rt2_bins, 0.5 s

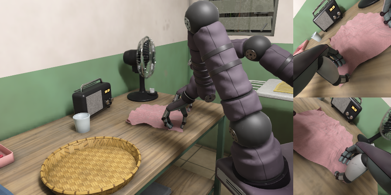R 677 105 835, 0 0 -100, 63 78 0, 34, tips 15 17 139, 21 66 140, 4 66 140, -12 67 136, -27 70 121. L 499 232 835, -1 0 -100, -63 -78 0, 34, tips 15 -17 139, 21 -66 140, 4 -66 141, -13 -67 136, -28 -70 121. Camera -461 670 1339, 90 -28 -32, -30 -95 -3

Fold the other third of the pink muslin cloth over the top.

0 128 129 128 128 128 128 200 128 132 128 128 124 128 128 125 128 128 124 128 128 124 128 128 128 128 128 128 128 201 128 123 128 128 131 128 127 132 128 128 132 128 128 133 128
